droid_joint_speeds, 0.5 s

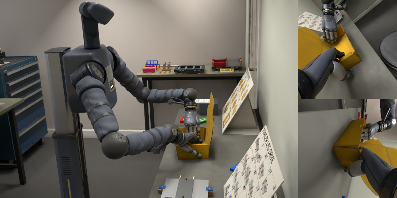R joints 34 49 -68 111 30 -28 -35, 503 -104 23, 70 1 -71, 0 100 1, 8, tips 12 37 124, 21 58 124, 4 61 124, -13 63 121, -27 67 110. L joints 29 31 -38 95 72 -77 -55, 466 107 17, 1 -2 -100, 0 100 -2, 27, tips 15 -26 124, 21 -68 125, 4 -67 125, -12 -68 122, -27 -70 109. Torso joints 713. Base. Camera 447 -1646 736, -9 96 -28, 100 8 -6

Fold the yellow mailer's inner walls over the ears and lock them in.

[0.01, -0.01, -0.01, 0.00, 0.00, -0.01, -0.01, 0.91, 0.001, -0.012, 0.002, 0.000, 0.011, 0.002, 0.000, -0.010, 0.003, 0.000, -0.017, 0.000, 0.000, -0.021, 0.000, 0.00, 0.00, 0.00, 0.00, 0.00, 0.00, 0.00, 0.71, 0.000, 0.000, 0.000, 0.000, 0.000, 0.000, 0.000, -0.001, -0.002, 0.000, 0.000, 0.000, 0.000, 0.000, 0.000, 0.000, 0.000, 0.000, 0.000]
